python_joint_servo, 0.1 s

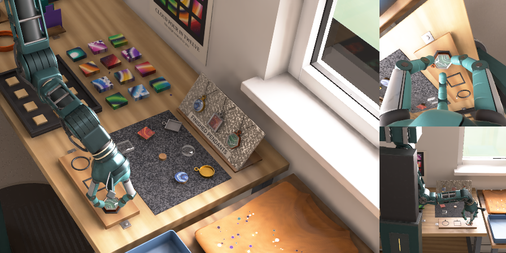R joints 83 11 90 23 -68 145, 169 -413 47, 0 0 -100, -64 77 0, 41, tips 0 -28 153, 25 14 153, -25 15 153. Torso joints 759. Base. Camera -185 -1383 1300, 36 62 -69, 90 -44 7
arm.servo_j([1.452, 0.188, 1.578, 0.394, -1.181, 2.522])
arm.gripper.move(0.041)
arm.move_thumb(0.000, -0.028, 0.153)
arm.move_index(0.025, 0.014, 0.153)
arm.move_middle(-0.025, 0.015, 0.153)
torso.move(0.759)
base.move(0.000, 0.000, 0.000)

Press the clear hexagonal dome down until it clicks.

arm.servo_j([1.451, 0.190, 1.601, 0.389, -1.206, 2.533])
arm.gripper.move(0.045)
arm.move_thumb(0.000, -0.031, 0.153)
arm.move_index(0.026, 0.015, 0.153)
arm.move_middle(-0.027, 0.016, 0.153)
base.move(0.000, 0.000, 0.001)
